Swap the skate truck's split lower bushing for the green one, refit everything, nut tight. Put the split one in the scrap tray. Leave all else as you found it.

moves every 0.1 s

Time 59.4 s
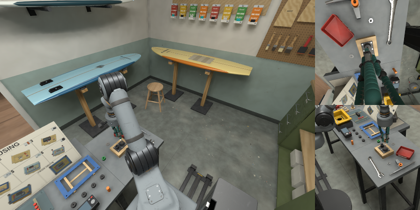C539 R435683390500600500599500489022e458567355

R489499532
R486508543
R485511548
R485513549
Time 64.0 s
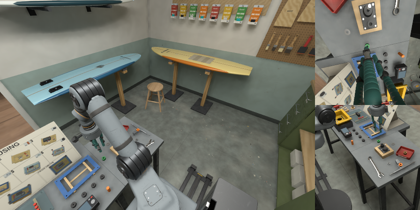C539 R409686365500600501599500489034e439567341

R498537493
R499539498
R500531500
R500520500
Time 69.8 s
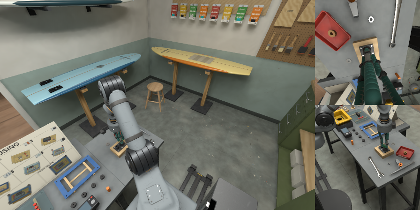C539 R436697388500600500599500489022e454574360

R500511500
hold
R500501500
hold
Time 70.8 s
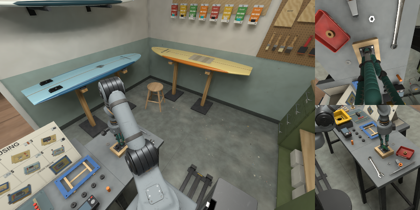C539 R436698388500600500599500489025e453575361

R500483500500500500540
R500472499500500500540
R501464501500499500540
R505468507499494500540
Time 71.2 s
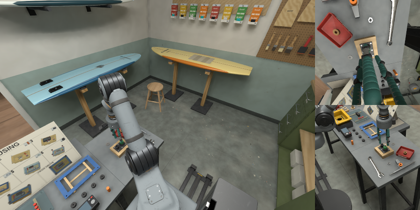C539 R436685388500600501600500491057e457568356

R510478515499488500540
R517492527500479499540
R524502536500472499540
R528506542500467500540
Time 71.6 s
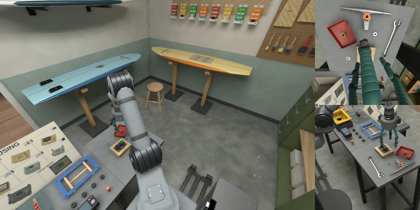C539 R445683401501600500597500525093e464568360

R530506544500465501540
R530506544500464501500
R529509543500465501500
R525517537498471503500
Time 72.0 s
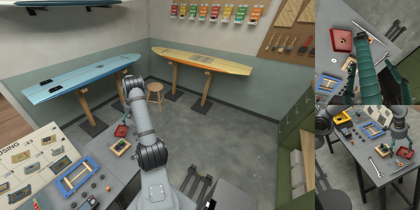C539 R456685417500600499575501566124e473578372

R519526529496478505500
R512535519493487508500
R505538509491495508500
R501531504493499507500
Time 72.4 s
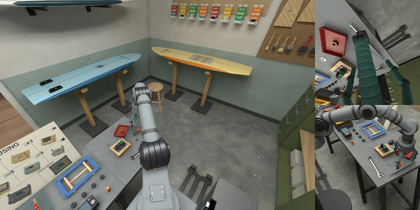C540 R462701425490598484558518580128e480599384

R499520502496500505500
R500509501
R500502500500501501500
hold
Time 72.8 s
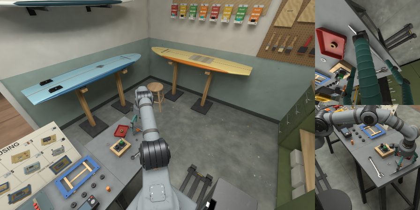C539 R462704426487597482557522579128e482607387

R500500501
hold
hold
R499504499
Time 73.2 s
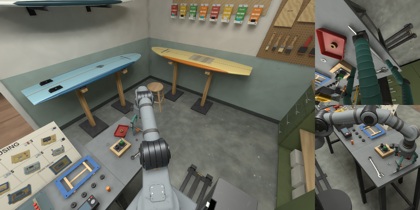C539 R462705426487598482558522579128e482607387

R498509498
R498516497
R498519497
R498516498
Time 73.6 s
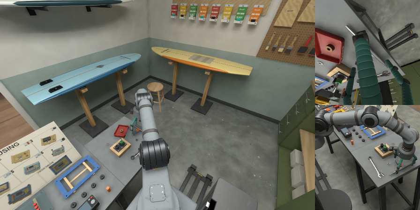C539 R461711424487597482558522579128e481610387

R498510499
hold
hold
R500500500
hold
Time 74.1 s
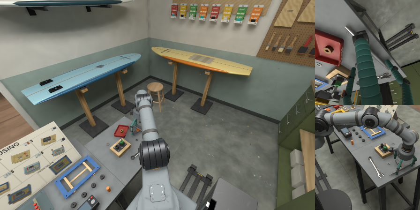C539 R461713424487598482558522579128e481612387

R500500500500500500467
hold
hold
hold
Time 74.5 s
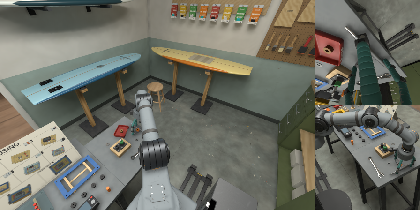C539 R461713424487598482558522579115e481612387

hold
hold
hold
R500497500
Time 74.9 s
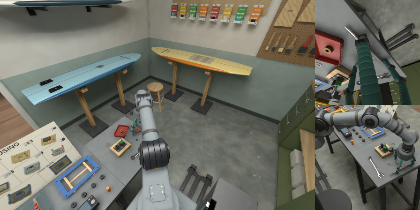C539 R461713424487598482558522579114e481611387

R501493501
R502485502
R502478502501500499500
R501470501503500497500
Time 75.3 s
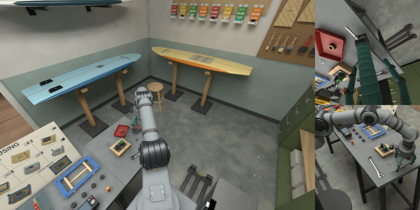C540 R461706425488598484558520579114e481607387

R500465499505500496500
R498463496505500496500
R496463494505499495500
R492468489504499495500
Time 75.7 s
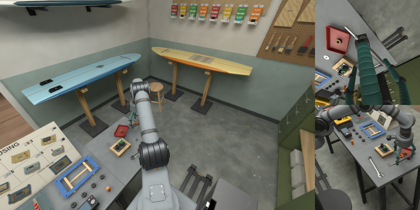C540 R460690424494600493558510581114e478590381

R488475482503500496500
R484483475503500498500e491473479
R480488469502500498500e489476478
R479492466501500498500
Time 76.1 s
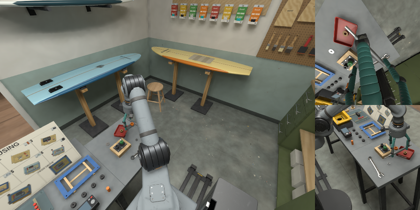C539 R453683412498600497559504581114e474577371

R477494466
R476495466500500499500
R477495466501500499500
R480495468501500499500
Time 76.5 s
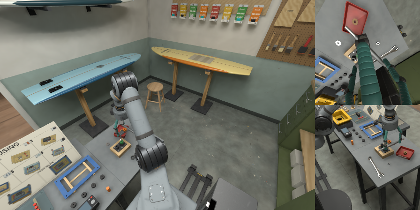C540 R443682398499600499559501581114e467569361

R483496472
R486500480500500499500
R490505486
R494511492
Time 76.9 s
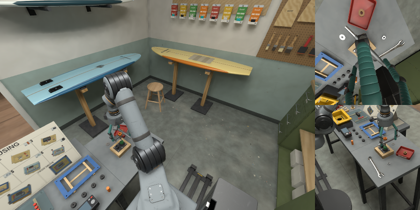C539 R437683390500600500559500581114e462567356

R498515496
R500514499
R500509500
hold
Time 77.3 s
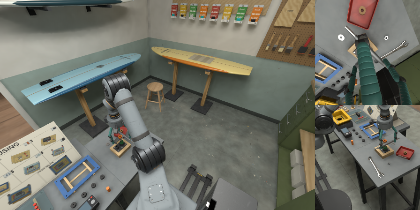C540 R437688389500600500559500581114e460569358

R500500500
hold
hold
R500501500
R500503499
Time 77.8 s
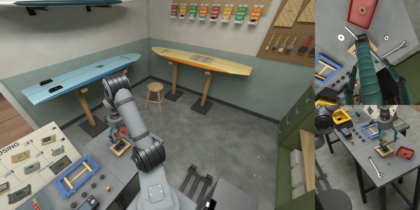C540 R437688389500600500559500581114e460570358

R500504499
R500505499
R500505500
R500505500
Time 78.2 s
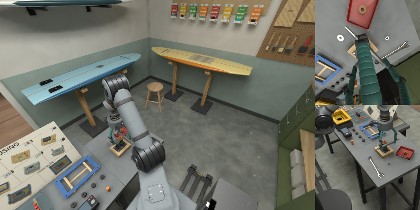C539 R437690389500600500559500581114e459571359

R500506500
R500507500
R500505500
hold
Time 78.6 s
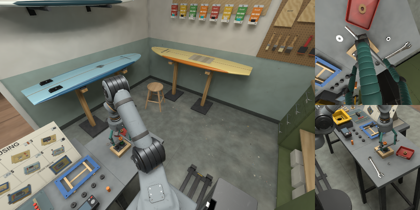C540 R437693389500600500559500581114e458573360

hold
hold
R501501500
R501504500
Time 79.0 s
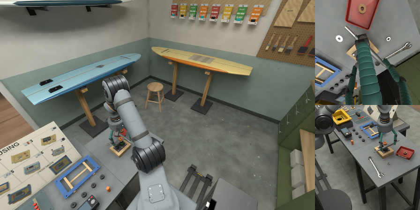C539 R437694389500600500559500581114e458573360

R501507500
R501509500
R500508500
R501507499
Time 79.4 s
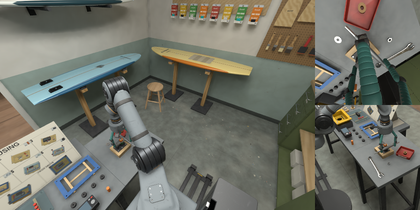C540 R437698389500600500559500581114e457575362

R501504499
hold
hold
R501501499500500499514
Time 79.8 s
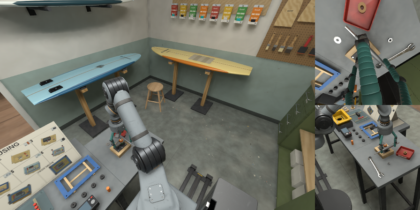C540 R437698389500600500559500580114e457575362

hold
hold
hold
hold
hold
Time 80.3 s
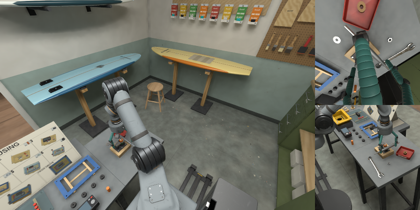C539 R437698389500600500559500581128e457576362

R500498500
R500494500
R500488500
R500483500
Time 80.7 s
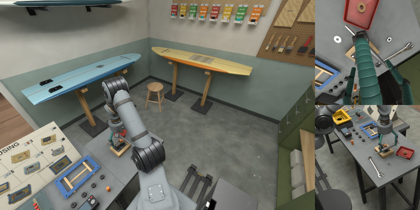C540 R437696389500600500559500581128e457574361

R500482500
R500486500
R500492500
hold
